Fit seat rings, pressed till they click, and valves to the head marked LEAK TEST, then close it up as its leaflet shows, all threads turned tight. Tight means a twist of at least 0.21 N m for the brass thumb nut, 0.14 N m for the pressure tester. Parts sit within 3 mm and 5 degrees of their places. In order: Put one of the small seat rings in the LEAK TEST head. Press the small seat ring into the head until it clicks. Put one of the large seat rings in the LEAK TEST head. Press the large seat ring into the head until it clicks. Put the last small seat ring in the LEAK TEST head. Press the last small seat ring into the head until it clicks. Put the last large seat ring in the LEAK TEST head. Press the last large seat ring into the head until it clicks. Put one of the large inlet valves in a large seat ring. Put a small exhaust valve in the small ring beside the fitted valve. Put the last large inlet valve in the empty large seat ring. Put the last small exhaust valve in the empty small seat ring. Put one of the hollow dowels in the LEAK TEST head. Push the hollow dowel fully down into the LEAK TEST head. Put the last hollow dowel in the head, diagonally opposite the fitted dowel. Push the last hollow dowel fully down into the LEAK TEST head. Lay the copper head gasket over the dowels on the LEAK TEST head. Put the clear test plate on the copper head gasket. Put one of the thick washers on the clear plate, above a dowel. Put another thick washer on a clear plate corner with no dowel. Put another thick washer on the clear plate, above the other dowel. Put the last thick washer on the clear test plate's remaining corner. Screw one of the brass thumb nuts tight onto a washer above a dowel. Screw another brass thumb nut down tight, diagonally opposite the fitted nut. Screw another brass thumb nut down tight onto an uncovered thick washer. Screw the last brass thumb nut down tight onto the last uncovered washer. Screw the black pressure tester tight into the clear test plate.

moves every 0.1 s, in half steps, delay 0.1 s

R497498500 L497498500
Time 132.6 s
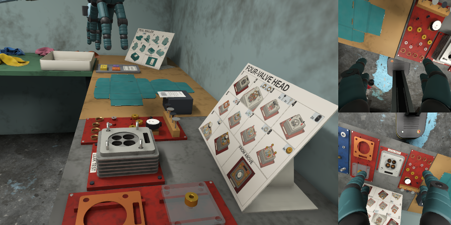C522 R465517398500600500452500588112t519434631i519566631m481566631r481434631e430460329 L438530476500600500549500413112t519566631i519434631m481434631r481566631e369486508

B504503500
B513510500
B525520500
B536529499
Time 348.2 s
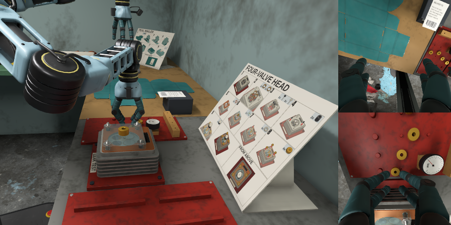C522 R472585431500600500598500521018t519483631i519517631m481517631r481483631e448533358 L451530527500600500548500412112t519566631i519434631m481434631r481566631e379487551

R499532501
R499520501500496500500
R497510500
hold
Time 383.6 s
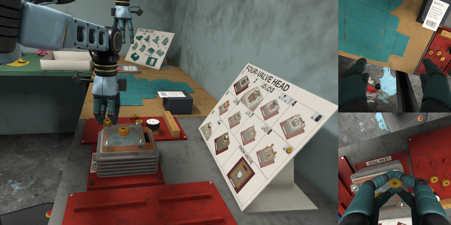C522 R461573406500600499505501600000t519495631i519505630m481506631r481498629e436503335 L451530527500600500548500412112t519566631i519434631m481434631r481566631e379487551

hold
R496498498501490499500t499512494
R496498498501476499500t499505497i500491495m500490494r500505497
R496498498500446500500t500492500i500506500m500505499r500490501
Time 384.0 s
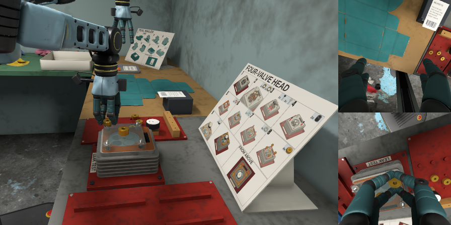C522 R461573406500600500503500600000t519495631i519506630m481506631r481499628e436503335 L451530527500600500548500412112t519566631i519434631m481434631r481566631e379487551

R496498498500420500500t500484501i500516501m500516501r500480503
R496498498500402500500t500483501i500517501m500519502r500478503
R497498500500394500500i500516501m500519502r500480502
R498498504500394500500i500508500m500508500r500491500
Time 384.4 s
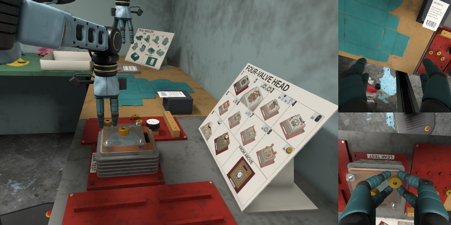C522 R461573406500600500459500591023t519480631i519519631m481519631r481482631e436502335 L451530527500600500548500412112t519566631i519434631m481434631r481566631e379487551

R504498510500394500500i500502500m500502500r500498500
R505498517500394500500
R502498523500394500500e515546516
R495498521499394499500
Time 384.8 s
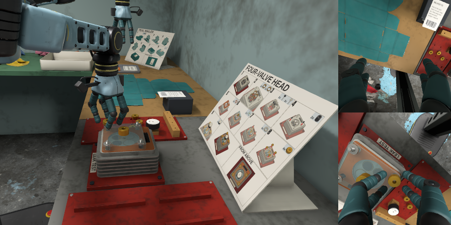C522 R462573408500600500413500549031t519477631i519523631m481524631r481477631e437508336 L451530527500600500548500412112t519566631i519434631m481434631r481566631e379487551

R490498518499400499500
R488500511500428500500
hold
hold
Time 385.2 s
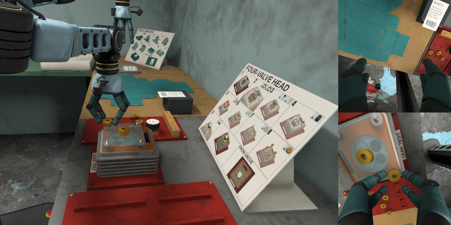C522 R461573411500600500400500499030t519476631i519523631m481523631r481477631e438511338 L451530527500600500548500412112t519566631i519434631m481434631r481566631e379487551

hold
hold
Rt500506500i500495500m500495500r500505500
hold
Rt500506500m500495500r500506500
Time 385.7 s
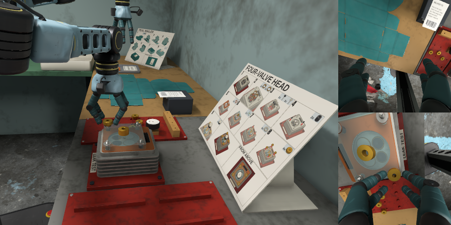C522 R461573411500600500400500497026t519479631i519521631m481522631r481479631e438511338 L451530527500600500548500412112t519566631i519434631m481434631r481566631e379487551

Rt500500499i500499500m500495500r500506500
Ri500500499m500495500r500506500
Rm500495500r500506500
Rm500495500r500506500
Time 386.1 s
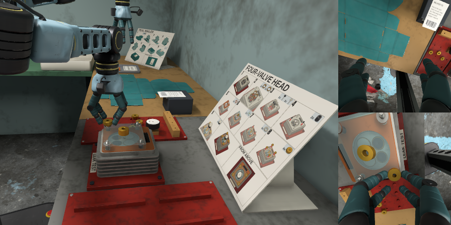C522 R461573411500600500400500497025t519479631i519521631m481516631r481485631e438511338 L451530527500600500548500412112t519566631i519434631m481434631r481566631e379487551

Rm500495500r500506500
Ri500501501m500495500r500506500
Rm500495500r500506500
Rm500495500r500505500
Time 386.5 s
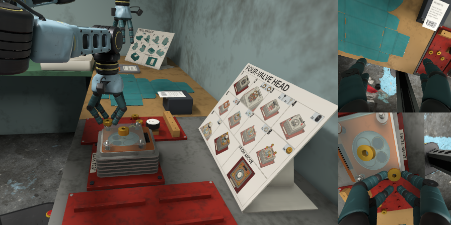C522 R461573411500600500400500497026t519479631i519521631m481511631r481492631e438511338 L451530527500600500548500412112t519566631i519434631m481434631r481566631e379487551

Rt499500500m500495500
Rt500505499i500491498m500492497r500508497
Rt500516494i500475490m500478487r500522486
Rt500525488i500463479m500466474r500534473
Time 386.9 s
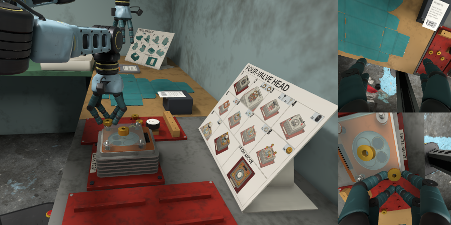C522 R461573411500600500400500497024t519480631i519520631m481507631r481495632e438511338 L451530527500600500548500412112t519566631i519434631m481434631r481566631e379487551

Rt500527487i500461476m500464471r500536470
R499496501499508499500t500526487i500461476m500464471r500536470
R500496500499522499500
R503496500499540499500
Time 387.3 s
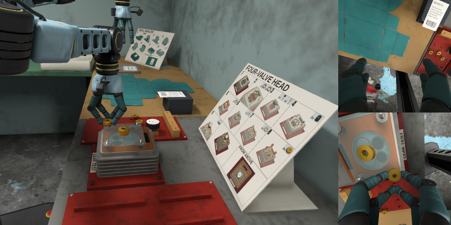C522 R461573411500600500400500499020t519482630i519518631m481506630r481496630e439511338 L451530527500600500548500412112t519566631i519434631m481434631r481566631e379487551

R507496499500556500500t500521491i500468483m500470479r500530478
R509496497500568500500t500515495i500477490m500478487r500523486
R509496497500572500500t500514495i500478490m500479487r500522486
R509496495499574499500t500511496i500482492m500482490r500518489
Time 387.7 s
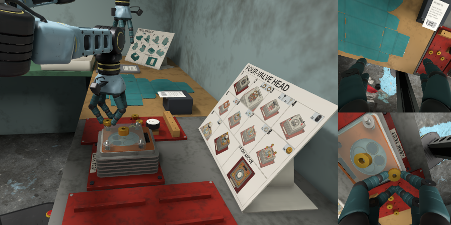C522 R462573410500600500405500531020t518482630i519518631m481506631r481496631e439511338 L451530527500600500548500412112t519566631i519434631m481434631r481566631e379487551

R509498495499572499500t500514495i500477490m500478487r500522486
R506498494499560499500t501517493i500473487m500474484r500526483
R503498497500538500500t501519492i500469484m500471481r500529480
Rt501522490i500466481m500468477r500532476
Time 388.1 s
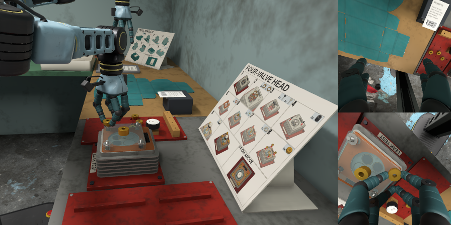C522 R464573410500600500424500565020t518482630i519518631m481506631r481496631e439511338 L450530527500600500548500412112t519566631i519434631m481434631r481566631e379487551

Rt501524488i500463477m500465473r500535472
Rt501525487i500462475m500464471r500536470
hold
R499496499500506500500t501524488
R500496497499518499500
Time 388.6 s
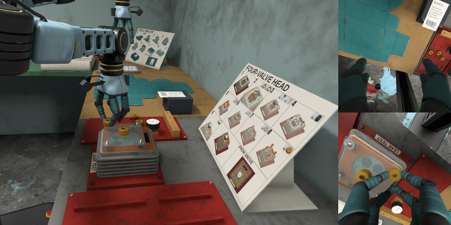C522 R464573410500600500427500568019t518483630i519518631m481506630r481496630e438511338 L451530527500600500548500412112t519566631i519434631m481434631r481566631e379487551

R502496496499534499500
R502498493499550499500
R502498493500550500500
R500496494500534500500
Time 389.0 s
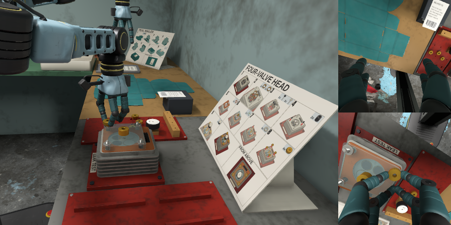C522 R465573409500600500442500581019t518483630i519518631m481506630r481496630e438510337 L451530527500600500548500412112t519566631i519434631m481434631r481566631e379487551

hold
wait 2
Rt501519492i500469484m500471481r500529480
Rt500507498i500489496m500489495r500511495
Rt500499500i500501500m500501500r500499500
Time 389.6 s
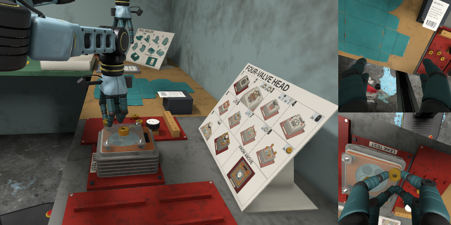C522 R465573408500600500450500587020t518482630i519518631m481506631r481496631e438510337 L451530527500600500548500412112t519566631i519434631m481434631r481566631e379487551

Rt500497500i500503500m500503500r500497500
Rt500495500i500504500m500505500r500495500
Rt501492501i500506500m500514500r500483500
Ri500506500
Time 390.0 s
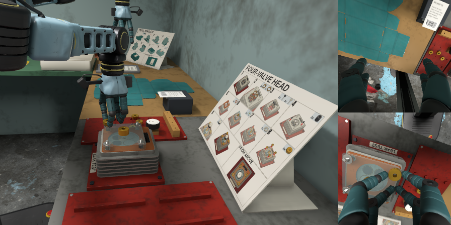C522 R465573408500600500451500587029t518477630i519523631m481512631r481490631e438510337 L451530527500600500548500412112t519566631i519434631m481434631r481566631e379487551

Rt501499501i500501500m500511500
Rt500503501i500498500
Rt500503500
hold
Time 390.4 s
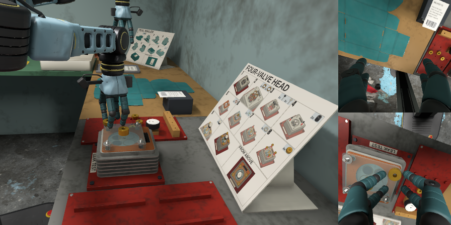C522 R465573408500600500451500587031t519477631i519524631m481522631r481477631e438510337 L451530527500600500548500412112t519566631i519434631m481434631r481566631e379487551

Rm500501500
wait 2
R497494500
R497488500
R499480501
R499478501
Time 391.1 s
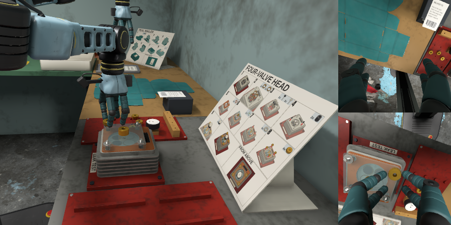C522 R465571408500600500451500587030t519477631i519523631m481523631r481477631e438509337 L451530527500600500548500412112t519566631i519434631m481434631r481566631e379487551

R497480500
R497484500
hold
hold
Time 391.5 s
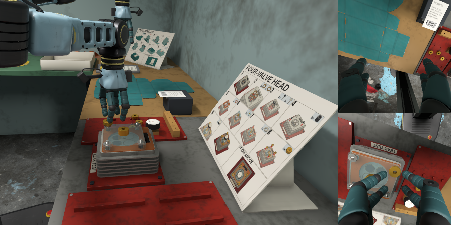C522 R465569408500600500451500587030t519477631i519523631m481523631r481477631e438508337 L451530527500600500548500412112t519566631i519434631m481434631r481566631e379487551

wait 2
R500490508500486500500t500505500i500495500m500495500r500506500
R502484520500466500500
R506486538501436499500i500495500m500495500
R510494554500410500500i500497499m500497499r500504499
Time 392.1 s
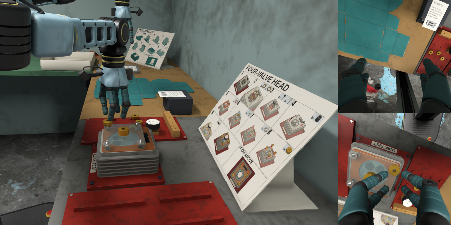C522 R465567410500600500441500581022t519481631i519519631m481519631r481482631e440513339 L450530527500600500548500412112t519566631i519434631m481434631r481566631e379487551

R514506567500388500500t500505498i500492497m500492497r500508497
R517516575500376500500t500502499i500497499m500497499r500503499
R517526578500370497500t500504499i500493498m500494498r500507498
R517532578500368497500t500506498i500491497m500491497r500509497
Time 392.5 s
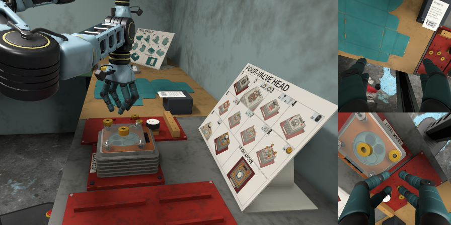C522 R468568422499600500404499529014t519484630i519514629m481514629r481487630e447527351 L451530527500600500548500412112t519566631i519434631m481434631r481566631e379487551

R517538578501368499500t500497501i500503501m500503501r500496501
R515546577501370499500t500497501i500506502m500505502
R517558575501374499500t500496502m500507503
R515568568501382499500t500499501i500504502
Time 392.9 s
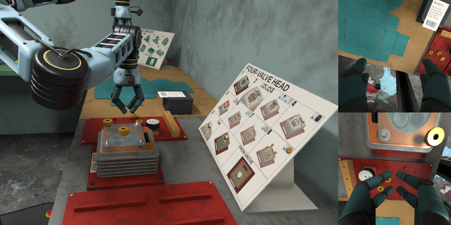C522 R472575435499600500412499453015t519484630i519514630m481514630r481486630e452533364 L451530527500600500548500412112t519566631i519434631m481434631r481566631e379487551

R512572553501408499500r500498501
R506566533501440499500
R501546516503470497500
hold
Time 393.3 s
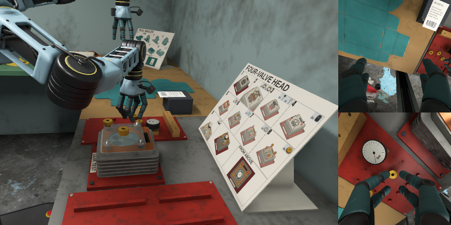C522 R474587444499600499446499416018t519483631i519517631m481517631r481483631e453536371 L451530527500600500548500412112t519566631i519434631m481434631r481566631e378487551

hold
hold
R499500499500500500500
hold
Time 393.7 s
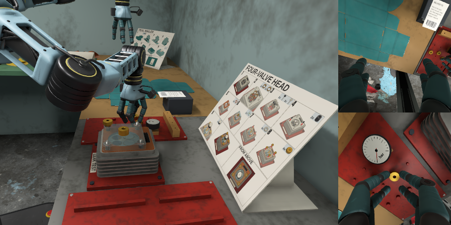C522 R474589444500600500448500414018t519483631i519517631m481517631r481483631e452536370 L450530527500600500548500412112t519566631i519434631m481434631r481566631e378487551

hold
R500510500
R500522500
R499530501
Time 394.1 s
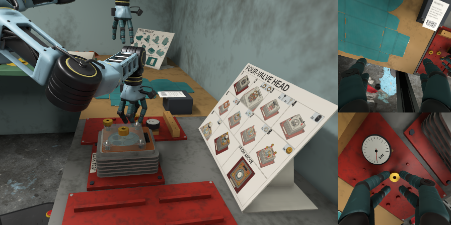C522 R474591444500600500449500414018t519483631i519517631m481517631r481483631e452537371 L450530527500600500548500412112t519566631i519434631m481434631r481566631e379487551

R497528500
R497522500
R499514499
hold
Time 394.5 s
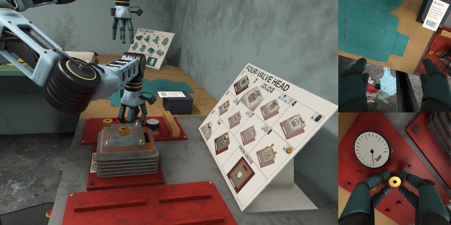C522 R474595444500600500448500414018t519483631i519517631m481517631r481483631e452538371 L451530527500600500548500412112t519566631i519434631m481434631r481566631e379487551

hold
R497500500
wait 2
Rt500505500i500494500m500495500r500505500
hold
Rt500505500r500505500
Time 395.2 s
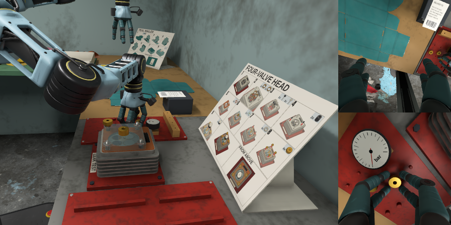C522 R474595444500600500448500414014t519485631i519515631m481515631r481485631e451538371 L451530527500600500548500412112t519566631i519434631m481434631r481566631e379487551

Rt500505500i500494500m500495500r500505500
Rt500505500i500494500m500495500r500505500
Rt500505500i500494500m500495500r500505500
Rt500505500i500495500m500495500r500505500
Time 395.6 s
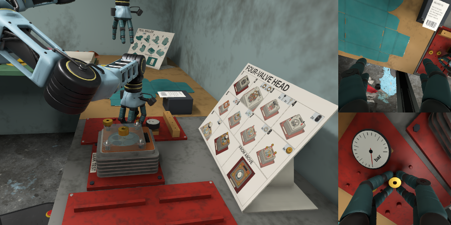C522 R474595444500600500448500414001t519491631i519509631m481510631r481490631e451538371 L451530527500600500548500412112t519566631i519434631m481434631r481566631e379487551

Rt500503500i500498500m500497500
Rt500504499i500493497m500494498r500506498
Rt500504498i500492496m500494497r500507497
Ri500492497
Rt500504498
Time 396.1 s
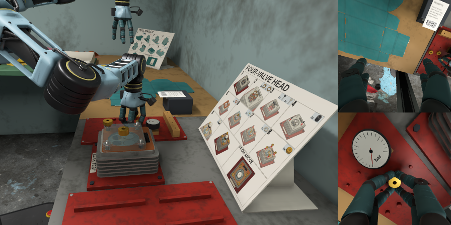C522 R474595444500600500448500414000t519494631i519505631m481507631r481493631e451538371 L451530527500600500548500412112t519566631i519434631m481434631r481566631e379487551

Rm500495498
hold
hold
R499478499
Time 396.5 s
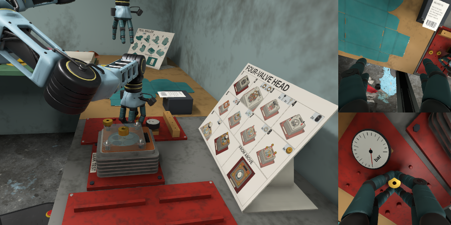C522 R474595444500600500448500414000t519495631i519504631m481506631r481494631e451538371 L451530527500600500548500412112t519566631i519434631m481434631r481566631e379487551

R500454494500494500500
R503422475500472500500
R510402449500446500500
R516396421500414500500
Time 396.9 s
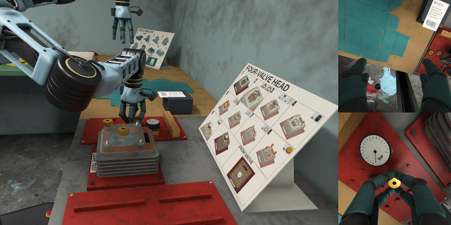C522 R474587442500600500456500410000t519495631i519504631m481506631r481494631e453533367 L451530527500600500548500412112t519566631i519434631m481434631r481566631e378487551

R521402397500390500500
R524418386500374500500
R524430380499368501500
R524444380497366500500
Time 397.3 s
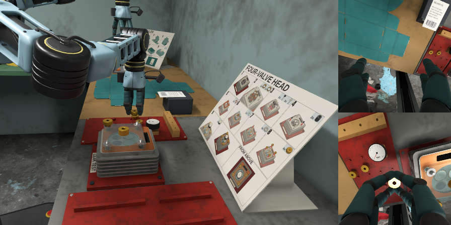C522 R478571425500600501517501401000t519495631i519504631m481506631r481494631e450520352 L451530527500600500548500412112t519566631i519434631m481434631r481566631e379487551

R524454380497366500500
R524466380500368500500
R524476380499370501500
R524488383500372500500
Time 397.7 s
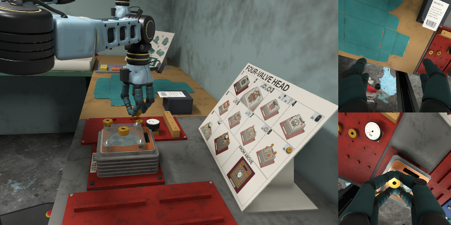C522 R483564405500600501582500442000t519495631i519504631m481506631r481494631e440507339 L451530527500600500548500412112t519566631i519434631m481434631r481566631e379487551

R522502393499380499500
R516522415499406499500
R508534442497434500500
R504528469497464500500
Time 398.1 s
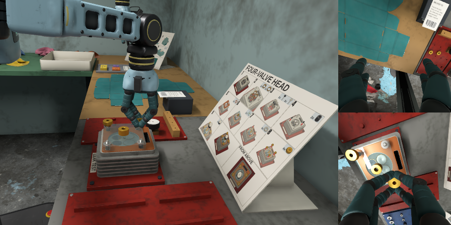C522 R486566388500600501600500504000t519495631i519504631m481506631r481494631e433498333 L451530527500600500548500412112t519566631i519434631m481434631r481566631e379487551

hold
hold
hold
R497498500500500500500
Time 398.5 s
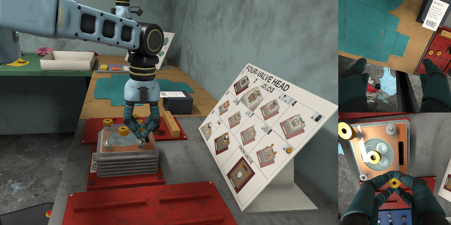C522 R487568385500600500599500515000t519495631i519504631m481506631r481494631e433498333 L451530527500600500548500412112t519566631i519434631m481434631r481566631e379487551

hold
hold
R498504504500476500500
R497508506500454500500
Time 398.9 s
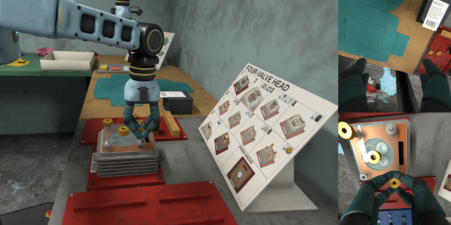C522 R487569385500600500599500517000t519495631i519504631m481506631r481494631e433498333 L451530527500600500548500412112t519566631i519434631m481434631r481566631e379487551

R497510506500434500500
R497510503500434500500
R497510503500452500500
R497508500
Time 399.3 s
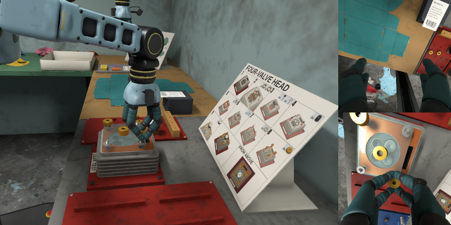C522 R487571386500600500586500551000t519495631i519504631m481506631r481494631e433499334 L451530527500600500548500412112t519566631i519434631m481434631r481566631e379487551

R497504500
R497502500
hold
hold
hold
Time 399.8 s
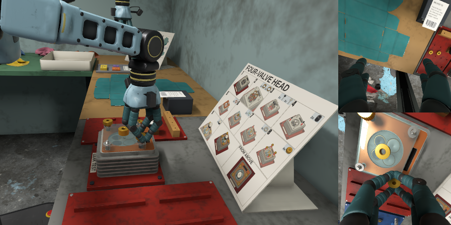C522 R487572386500600500584500554000t519495630i519503631m481506631r481494631e433499334 L451530527500600500548500412112t519566631i519434631m481434631r481566631e379487551

hold
R496498504
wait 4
R496498501501514499500t500505498i500492496m500491496r500509496
R496498501501532499500t500509496i500487493m500486493r500515493
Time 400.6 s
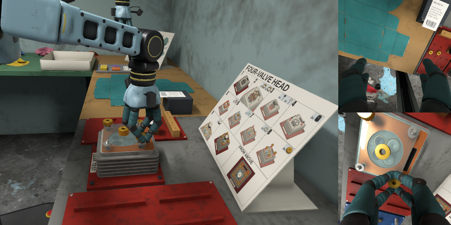C522 R487572386500600500584500554000t519495630i519503631m481506631r481494631e433499334 L451530527500600500548500412112t519566631i519434631m481434631r481566631e379487551

R496498501500572500500t500510495i500486492m500485492r500516492
R497498503500610500500m500485492
R497498503500636500500
R497498503500646500500
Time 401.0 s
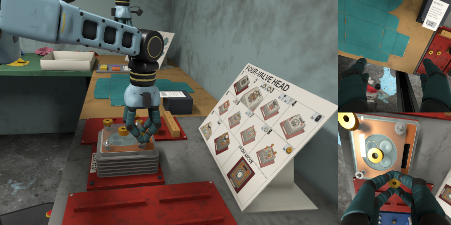C522 R487572385500600500599500512000t520496630i519503630m481505630r481497630e433499334 L451530527500600500548500412112t519566631i519434631m481434631r481566631e379487551

R497498503500650500500
R497498503500650500500
R497498503500650500500
R497498503500650500500t499509496
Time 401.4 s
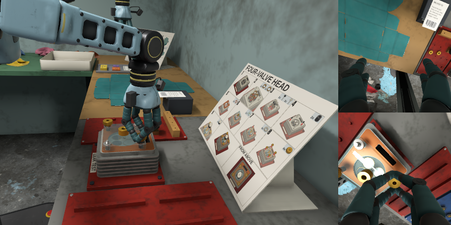C522 R487572385500600500573500432000t520496630i519503630m481505630r481497630e433499334 L451530527500600500548500412112t519566631i519434631m481434631r481566631e379487551

R497498503499650499500
R497498503499650499500
R497498503500648500500
R497498503501648499500
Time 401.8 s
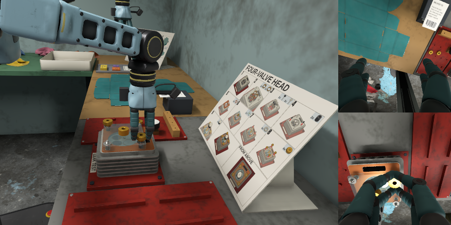C522 R487572385500600500495500400000t519496630i519503630m481505630r481498630e433499334 L451530527500600500548500412112t519566631i519434631m481434631r481566631e379487551

R497498503500650500500
R497498503500650500500
R497498503500650500500i500485492
R497498503500650500500
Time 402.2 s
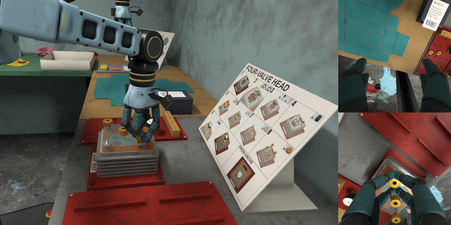C522 R487572385500600500420500440000t519496630i519503630m481505630r481498630e433499334 L451530527500600500548500412112t519566631i519434631m481434631r481566631e379487551

R497498503500650500500
R497498503500650500500
R497498503500650500500
R497498503501648499500
